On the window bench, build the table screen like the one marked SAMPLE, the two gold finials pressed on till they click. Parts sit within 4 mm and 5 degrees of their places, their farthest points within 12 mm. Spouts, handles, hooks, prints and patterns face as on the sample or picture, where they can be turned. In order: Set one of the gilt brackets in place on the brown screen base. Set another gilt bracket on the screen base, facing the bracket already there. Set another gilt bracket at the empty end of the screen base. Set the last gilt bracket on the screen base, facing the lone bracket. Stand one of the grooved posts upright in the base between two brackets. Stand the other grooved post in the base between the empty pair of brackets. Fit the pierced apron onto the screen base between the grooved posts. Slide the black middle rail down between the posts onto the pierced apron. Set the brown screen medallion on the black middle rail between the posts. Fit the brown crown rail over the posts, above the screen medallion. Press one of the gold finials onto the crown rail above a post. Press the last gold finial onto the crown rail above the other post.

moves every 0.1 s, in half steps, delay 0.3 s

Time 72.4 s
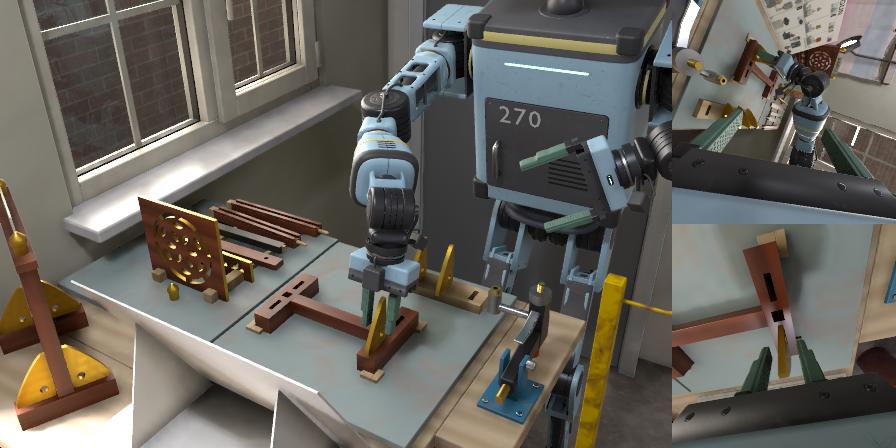C529 R512687488489598484584501445035e522623573 L575630499410540517461408508110e699629497

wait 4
R501490498
R500474500
R503452503
R507436511502500501500
R520430529505500504500
R535438550508500507500
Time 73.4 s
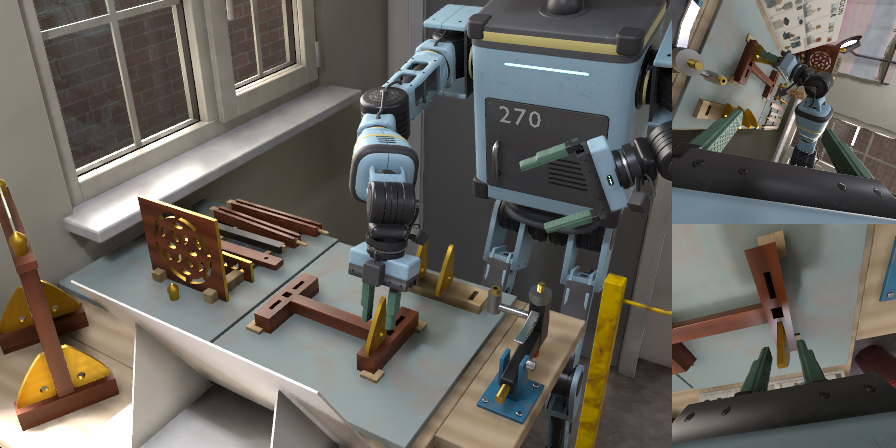C529 R512682488488598484584501445035e520620574 L575630499410540517461408508110e699629497

R548452569510502507500
R561464581510502503500
R569484588506500494500
R573504589503500482500
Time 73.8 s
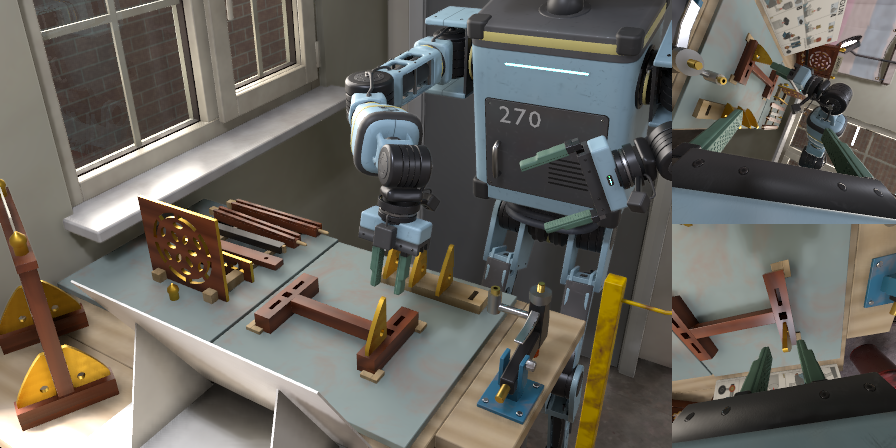C529 R519668498484598489583507445035e511612579 L575630499410540517461408508110e699629497

R573520589503500478500
R574528587503500478500
R572536587507502483500
R566540585513502491500
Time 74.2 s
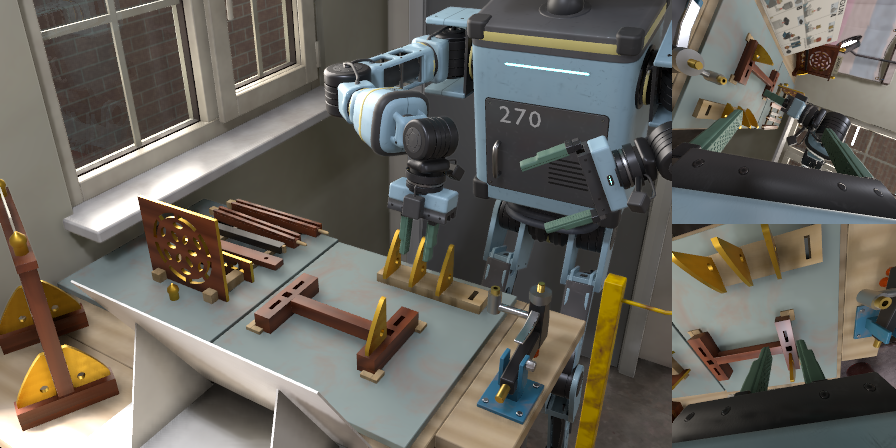C529 R534668517493599491584501445035e501613590 L575630499410540517461408508110e699629497

R549532565513500498500
R531522541511500499500
R515510519
hold
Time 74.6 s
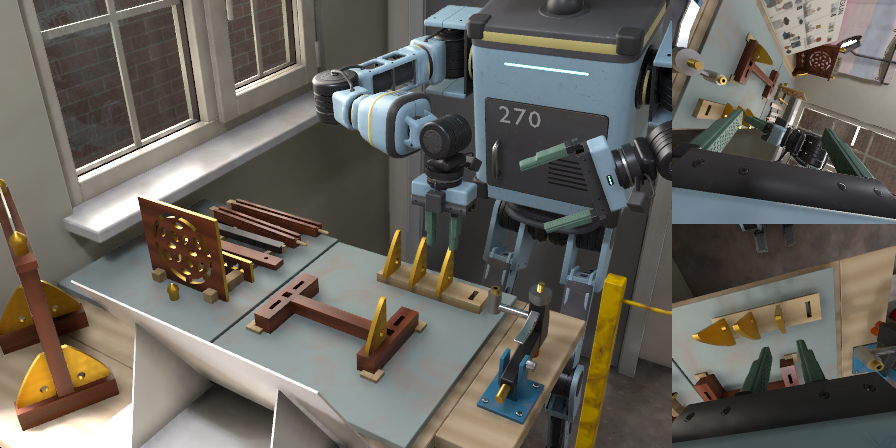C529 R548675534500600498583499444035e497618594 L575630499410540517461408508110e699629497

hold
hold
R502514501
R502528501
R500540500
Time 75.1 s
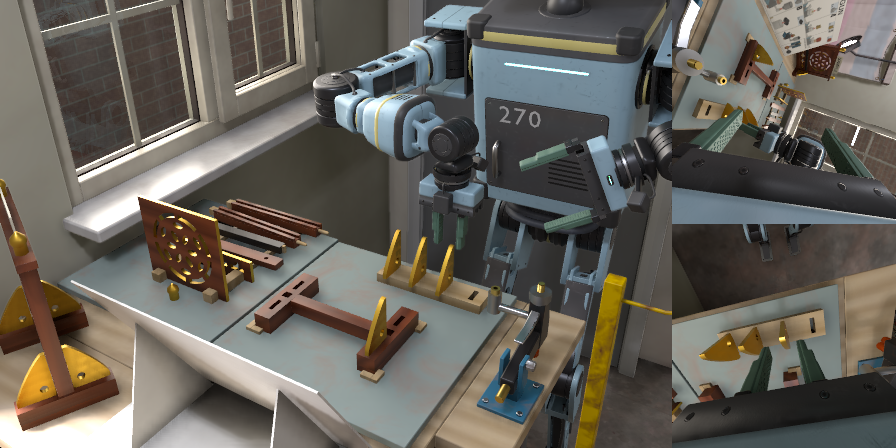C529 R549676537500600500583500444035e498619594 L575630499410540517461408508110e699629497

R500546500
R500548500
R501544498
R500532500
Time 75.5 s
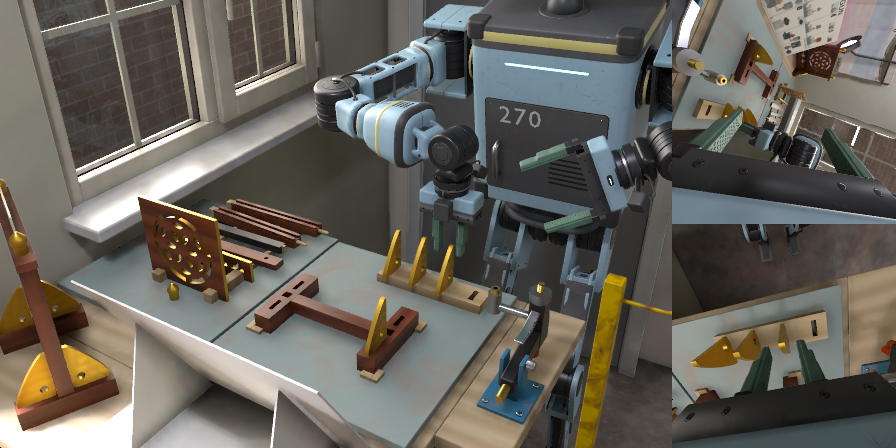C529 R550682537500600500583500444035e498623594 L575630499410540517461408508110e699629497

R500520500
R500508500
hold
R500500500
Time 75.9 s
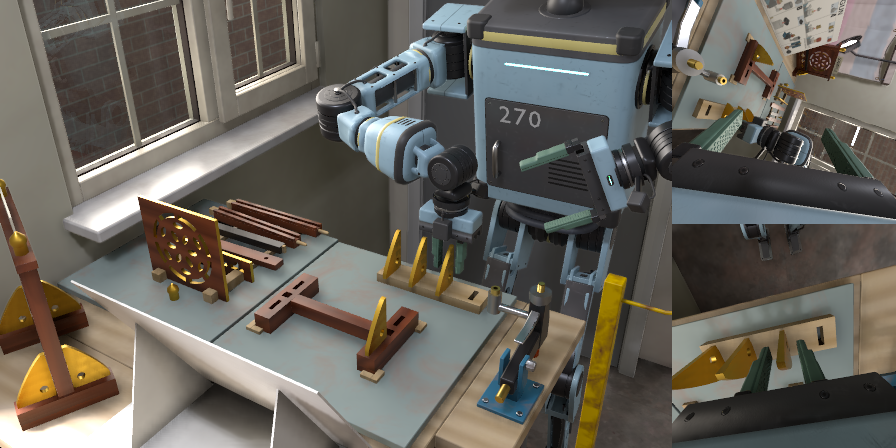C529 R550691537500600500583500444035e499627594 L575630499410540517461408508110e699629497

hold
R500500500502500501465
hold
hold
hold
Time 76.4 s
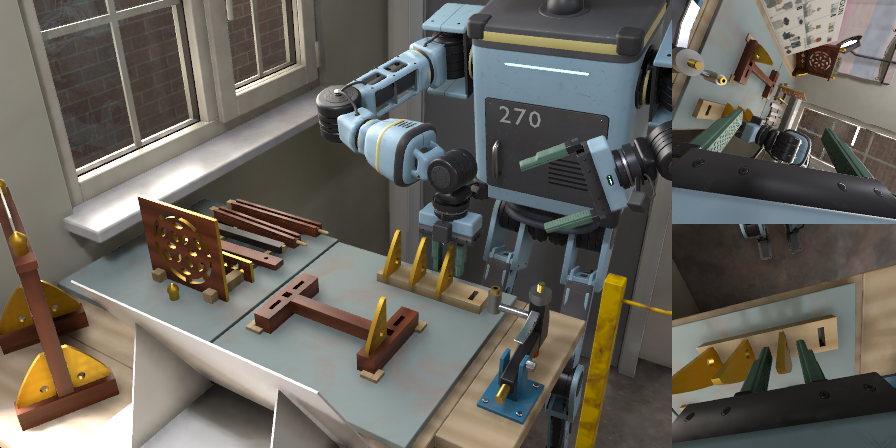C529 R550691537500600500583500444035e499627594 L575630499410540517461408508110e699629497

hold
hold
hold
hold
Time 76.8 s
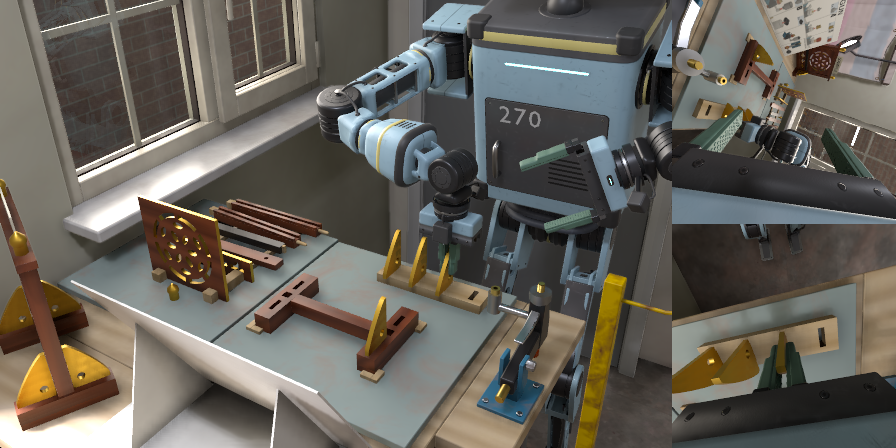C529 R550691537500600501583500444007e499627594 L575630499410540517461408508110e699629497

R500490500
R500478500
R498458499500504500500
R497438497500514500500
R493422489500538500500
R486412483500562500500
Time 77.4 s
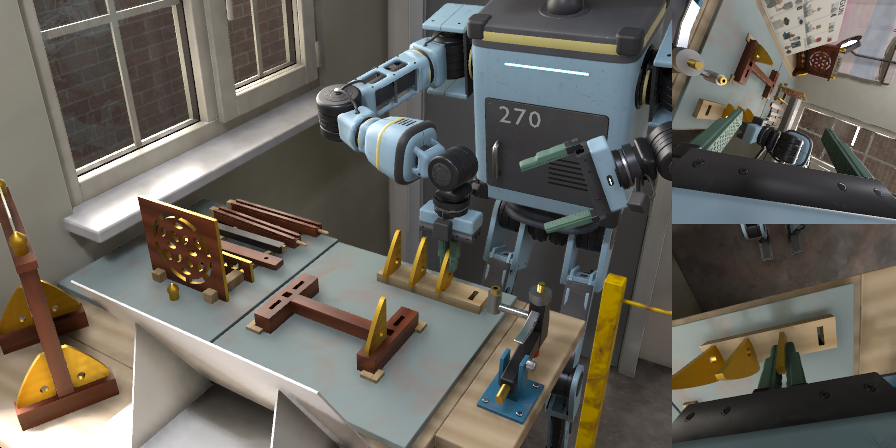C529 R550688537500600501583500444007e499625594 L575630499410540517461408508110e699629497

R482408478500578500500
R480416475500586500500
R478440470500592500500
R474464467498592499500
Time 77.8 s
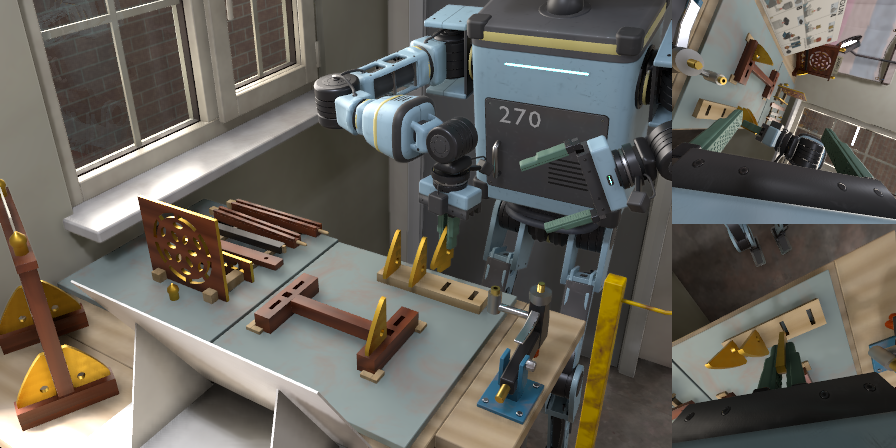C529 R547670534500600500559500419007e498616593 L575630499410540517461408508110e699629497

R470496462498592499500
R467520458498592499500
R465536458500592500500
R465538458499592502500
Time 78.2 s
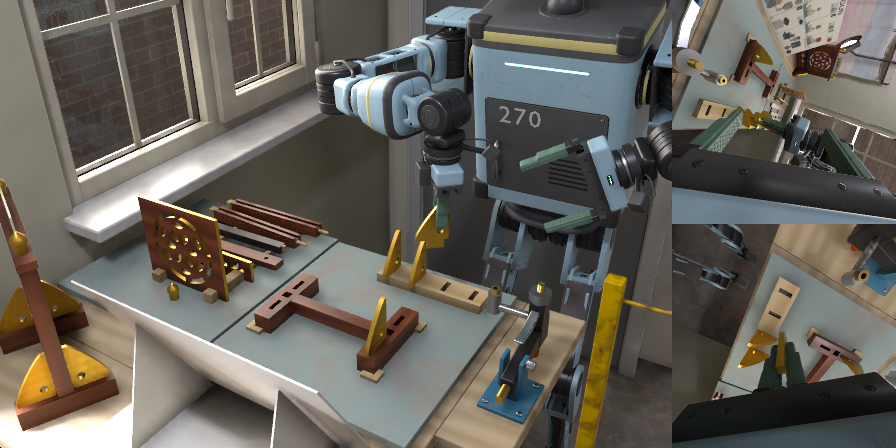C529 R542659527500600500495500400007e500612591 L575630499410540517461408508110e699629497

R465540458499592502500
R467536458498592499500
R468530461498592499500
R468524461498592501500
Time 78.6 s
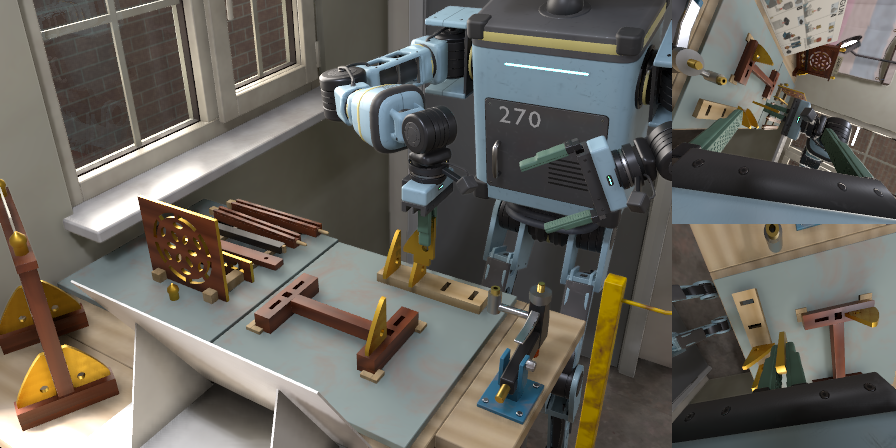C529 R535667518500600500431500427007e503616587 L575630499410540517461408508110e699629497

R470518462499592502500
R471516464500592500500
R473514465498590499500
R474516467498582501500
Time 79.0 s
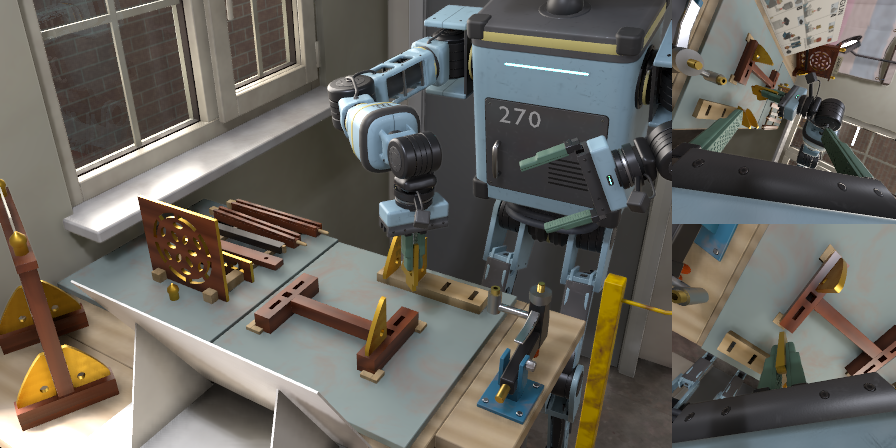C529 R528673509499600500401499488007e508619583 L575630499410540517461408508110e699629497

R483524480499554502500
R492532491500526500500
R497522497
hold
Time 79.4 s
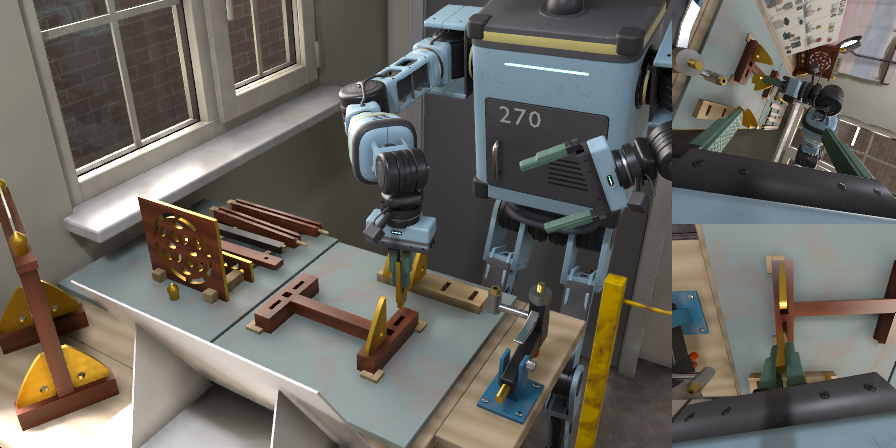C529 R522676502499600500413499549007e513620578 L575630499410540517461408508110e699629497

hold
hold
R500510500
R500518500
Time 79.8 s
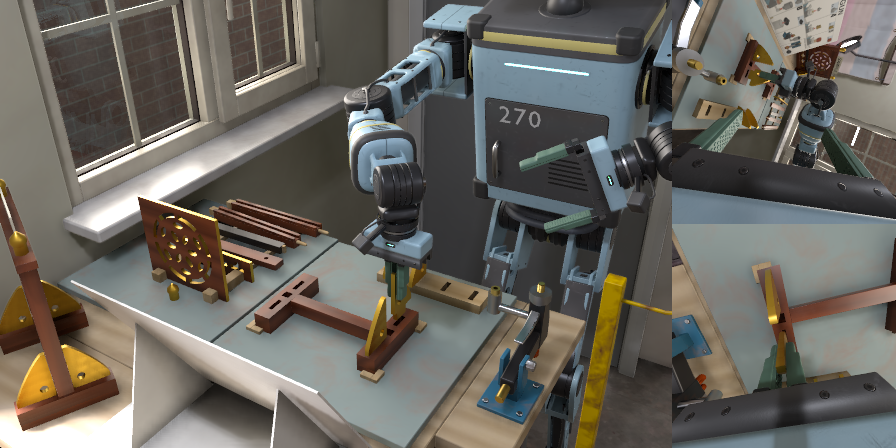C529 R521680501499600500416499555007e514622578 L575630499410540517461408508110e699629497

R500524500
R500524500
R500524500
R500524500
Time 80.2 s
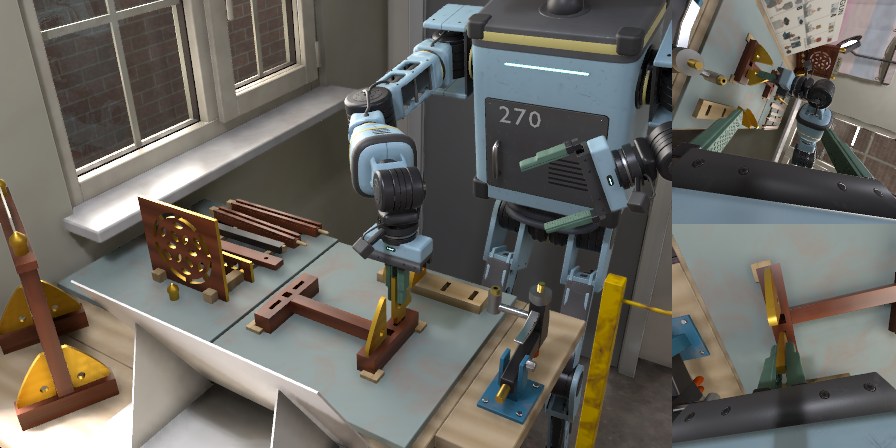C529 R521683501499600500416500555007e514623578 L575630499410540517461408508110e699629497

R500522500
R500520500
hold
hold
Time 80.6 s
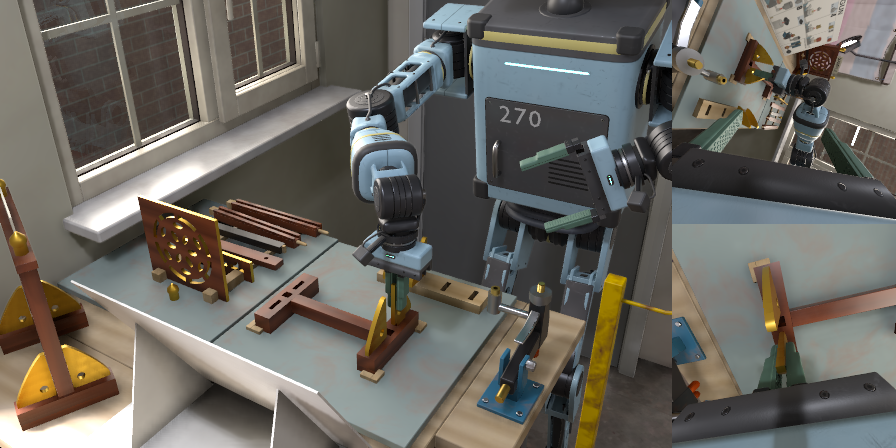C529 R521686501499600500416499555007e515625578 L575630499410540517461408508110e699629497

hold
R500512500499500502500
R500516500
R500518500498500501500
R502522501
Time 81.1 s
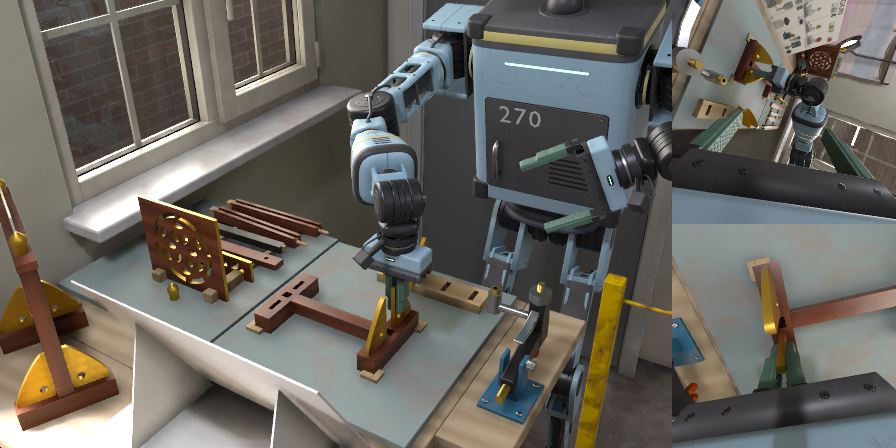C529 R521687501499600500416499555007e515625578 L575630499410540517461408508110e699629497

R502524501
R502522501
R500518500
R500512500
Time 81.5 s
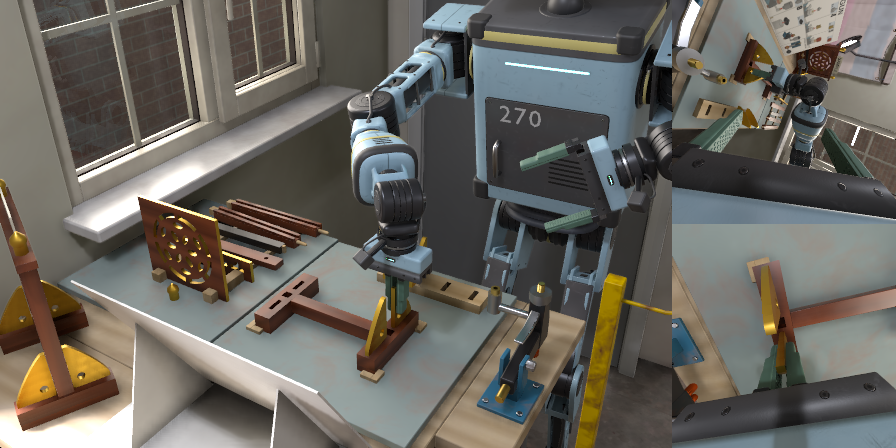C529 R521687501499600499416499555007e515625578 L575630499410540517461408508110e699629497

R499508502500500500500
R502502501
hold
hold
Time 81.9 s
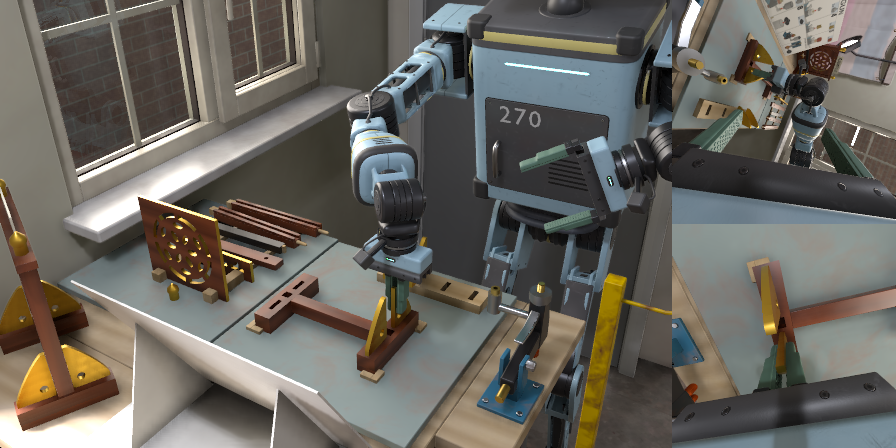C529 R521687501499600499416499555007e515625578 L575631499410540517461408507110e699629497

hold
hold
R499502502500500500528
hold
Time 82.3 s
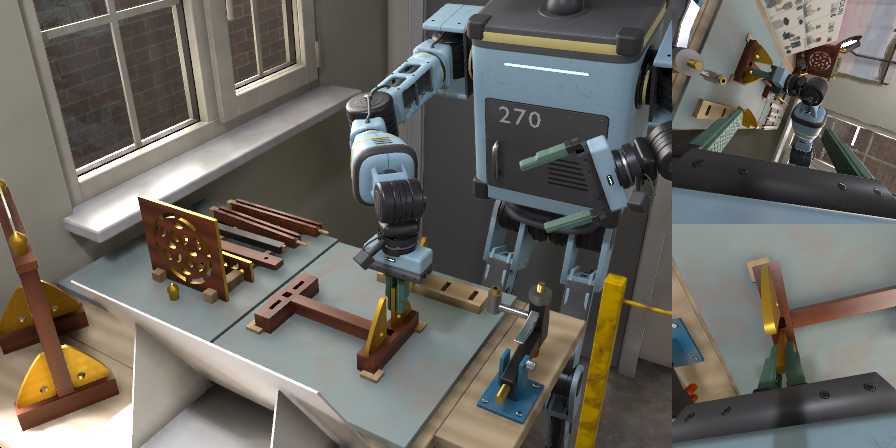C529 R521687501499600500416499555007e515625578 L575630499410540517461408508110e699629497

hold
R500500500
hold
hold
R500490500
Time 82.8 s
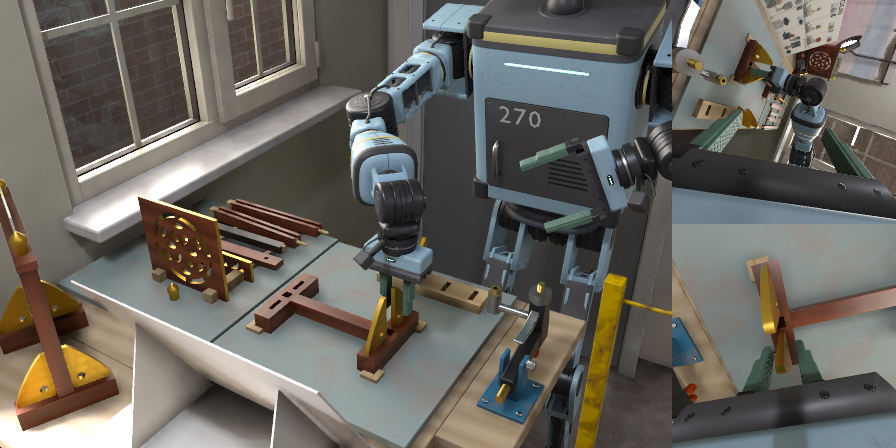C529 R521688501499600500416499555035e515625578 L575630499410540517461408508110e699629497

R500476500
R499454502500498500500
R503440505500492500500
R506430514501472502500
